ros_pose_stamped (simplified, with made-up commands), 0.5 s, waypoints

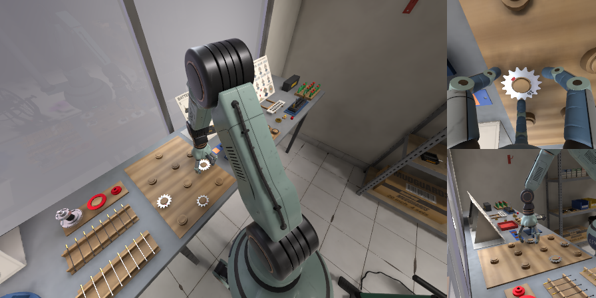R 405 -155 20, 0 0 -100, 68 73 0, 78, tips 0 -47 147, 41 23 147, -41 23 147. Base. Camera 22 149 673, 42 -52 -74, -77 -63 0
pose: {position: {x: 0.4048, y: -0.1546, z: 0.0199}, orientation: {x: 0.366, y: 0.931, z: 0.000, w: 0.000}}
gripper: {position: 0.0780}
thumb: {thumb_x: 0.0000, thumb_y: -0.0473, thumb_z: 0.1469}
index: {index_x: 0.0408, index_y: 0.0235, index_z: 0.1468}
middle: {middle_x: -0.0405, middle_y: 0.0231, middle_z: 0.1465}
base: {forward: 0.0000, left: 0.0000, turn_left: 0.000}

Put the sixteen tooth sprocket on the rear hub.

pose: {position: {x: 0.4049, y: -0.1546, z: 0.0198}, orientation: {x: 0.366, y: 0.931, z: 0.000, w: 0.000}}
gripper: {position: 0.0508}
thumb: {thumb_x: 0.0000, thumb_y: -0.0370, thumb_z: 0.1462}
index: {index_x: 0.0317, index_y: 0.0186, index_z: 0.1461}
middle: {middle_x: -0.0319, middle_y: 0.0180, middle_z: 0.1458}
